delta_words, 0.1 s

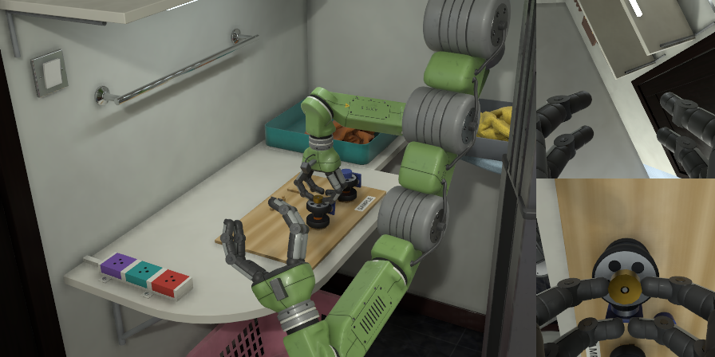R 98 858 1615, 0 100 -1, -86 0 51, 23, tips 19 -19 131, 18 19 131, -18 9 127, -18 -9 127. L -43 543 972, -36 -73 58, -89 45 1, 61, tips 19 39 147, 18 -39 147, -18 -39 147, -18 39 147. Base. Camera 1697, -2 44 90, 100 4 0

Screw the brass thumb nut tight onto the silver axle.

R left 4 away 2 ccw 12 open 4t500497500i500502500m500502500r500496500 L open 1t500500500i500500500m500499500r500501500 B500500500
